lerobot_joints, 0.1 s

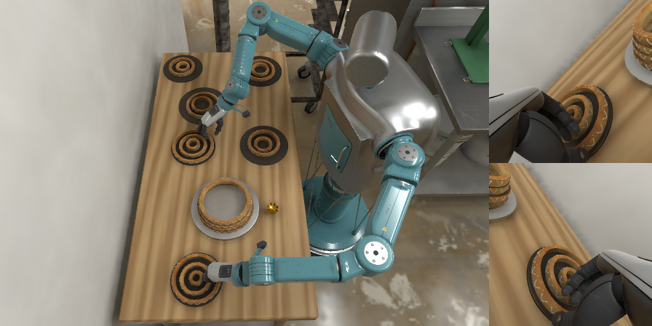R joints 118 46 -123 113 49 -50 79, 563 -196 922, 9 1 -100, 99 14 9, 23, tips 15 27 124, 21 66 126, 4 65 125. L joints 89 51 -82 67 90 -45 -9, 670 345 921, 8 -4 -100, -92 38 -9, 22, tips 15 -28 124, 21 -66 125, 4 -65 125. Torso joints 260. Base. Camera 679 612 1976, -16 -51 -84, -96 29 1
{"right_j1.pos": 117.5, "right_j2.pos": 46.3, "right_j3.pos": -122.8, "right_j4.pos": 113.0, "right_j5.pos": 48.7, "right_j6.pos": -49.9, "right_j7.pos": 79.3, "right_grip.pos": 24, "right_thumb_x.pos": 14.9, "right_thumb_y.pos": 27.5, "right_thumb_z.pos": 124.5, "right_index_x.pos": 21.1, "right_index_y.pos": 66.1, "right_index_z.pos": 125.6, "right_middle_x.pos": 3.6, "right_middle_y.pos": 65.2, "right_middle_z.pos": 125.0, "left_j1.pos": 89.0, "left_j2.pos": 50.9, "left_j3.pos": -82.0, "left_j4.pos": 67.4, "left_j5.pos": 90.4, "left_j6.pos": -45.5, "left_j7.pos": -9.0, "left_grip.pos": 23, "left_thumb_x.pos": 15.3, "left_thumb_y.pos": -28.1, "left_thumb_z.pos": 124.3, "left_index_x.pos": 21.1, "left_index_y.pos": -65.8, "left_index_z.pos": 125.3, "left_middle_x.pos": 3.9, "left_middle_y.pos": -65.4, "left_middle_z.pos": 125.2, "t1.pos": 259.7, "forward.pos": 0.0, "left.pos": 0.0, "turn_left.pos": 0.0}

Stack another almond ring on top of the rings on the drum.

{"right_j1.pos": 116.7, "right_j2.pos": 46.3, "right_j3.pos": -122.7, "right_j4.pos": 112.7, "right_j5.pos": 48.0, "right_j6.pos": -49.8, "right_j7.pos": 79.4, "right_grip.pos": 24, "right_thumb_x.pos": 14.6, "right_thumb_y.pos": 27.2, "right_thumb_z.pos": 124.2, "right_index_x.pos": 21.1, "right_index_y.pos": 66.2, "right_index_z.pos": 125.6, "right_middle_x.pos": 3.6, "right_middle_y.pos": 65.4, "right_middle_z.pos": 124.6, "left_j1.pos": 88.7, "left_j2.pos": 50.7, "left_j3.pos": -82.0, "left_j4.pos": 67.1, "left_j5.pos": 90.5, "left_j6.pos": -45.3, "left_j7.pos": -9.2, "left_grip.pos": 23, "left_thumb_x.pos": 15.4, "left_thumb_y.pos": -27.9, "left_thumb_z.pos": 124.3, "left_index_x.pos": 21.1, "left_index_y.pos": -65.8, "left_index_z.pos": 125.2, "left_middle_x.pos": 3.9, "left_middle_y.pos": -64.8, "left_middle_z.pos": 125.4, "t1.pos": 261.7, "forward.pos": 0.0, "left.pos": 0.1, "turn_left.pos": 0.0}
